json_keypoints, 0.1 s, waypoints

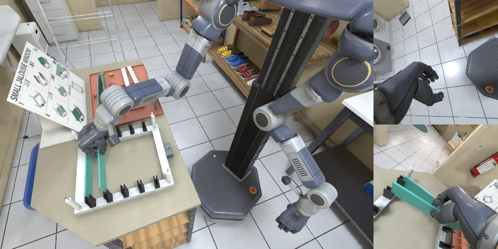R 604 -225 983, -2 -6 -100, 91 -41 1, 0, tips 15 39 124, 23 54 125, 6 54 125, -10 40 59, -20 38 56. L 150 349 706, -42 0 -91, -91 0 42, 38, tips 15 -20 124, 21 -73 125, 4 -74 125, -12 -74 122, -28 -76 110. Base. Camera 614 228 1547, -44 -47 -77, -75 67 1
{"right": {"points": [606.0, -218.6, 1102.7, 595.0, -221.4, 982.8, 613.3, -229.5, 983.0], "thumb": [15.0, 39.0, 124.2], "index": [23.2, 53.9, 125.3], "middle": [5.9, 54.1, 124.9], "ring": [-9.7, 40.1, 59.4], "little": [-20.2, 37.7, 56.1]}, "left": {"points": [201.2, 348.8, 814.6, 124.1, 348.6, 718.1, 176.7, 348.6, 693.6], "thumb": [15.2, -20.4, 124.2], "index": [21.0, -73.2, 125.1], "middle": [4.1, -73.7, 125.1], "ring": [-12.4, -74.0, 121.7], "little": [-27.7, -76.0, 109.5]}, "base": [0.0, 0.0, 0.000]}

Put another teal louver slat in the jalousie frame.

{"right": {"points": [605.8, -217.4, 1100.6, 594.8, -220.2, 980.7, 613.2, -228.4, 980.9], "thumb": [16.9, 54.0, 119.1], "index": [21.4, 45.2, 121.8], "middle": [5.5, 47.3, 121.3], "ring": [-9.9, 40.3, 58.9], "little": [-19.4, 37.6, 56.4]}, "left": {"points": [200.5, 348.8, 814.9, 124.0, 348.8, 717.9, 177.2, 348.8, 693.6], "thumb": [15.3, -20.1, 124.2], "index": [21.0, -73.7, 125.9], "middle": [4.1, -73.6, 125.1], "ring": [-12.4, -73.8, 121.7], "little": [-27.6, -76.5, 109.6]}, "base": [0.3, 0.4, 0.000]}
